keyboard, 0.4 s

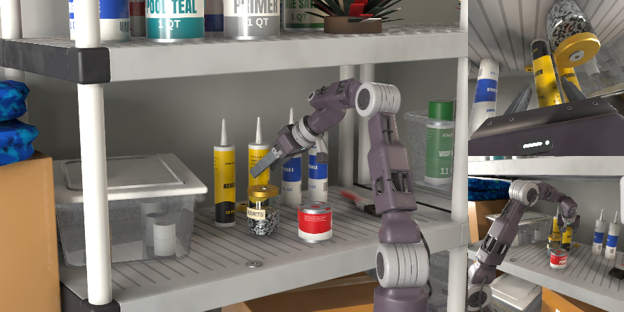R 74 421 1933, -60 64 47, -61 1 -79, 71. Camera 563, 0 20 98, 100 1 0

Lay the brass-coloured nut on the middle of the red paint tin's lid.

> d44 w1 i1 q3 j2 x23
